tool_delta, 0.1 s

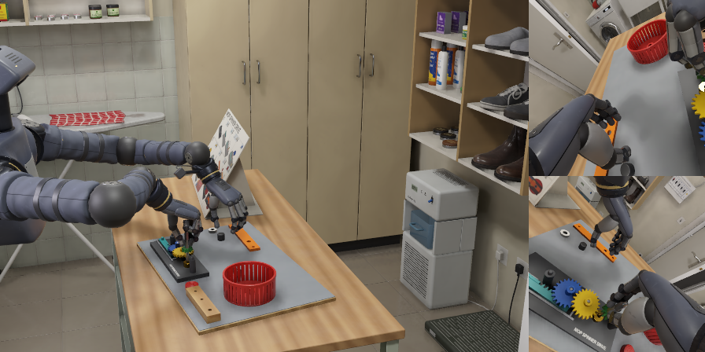R -214 730 1619, 5 100 1, 88 -5 47, 2, tips 15 36 124, 24 52 126, 6 54 125, -10 43 56, -22 41 51. L -119 750 1761, 0 100 0, -83 0 56, 45, tips 15 -17 124, 21 -77 126, 4 -77 125, -12 -78 122, -27 -80 109. Base. Camera 828, 0 32 95, 100 1 0

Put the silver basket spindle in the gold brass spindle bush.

R499500501501501500498t502510497i498495498m500494497r500500500l500500500 L500500500500500500501t500501500i500500500m500499500 B500500500
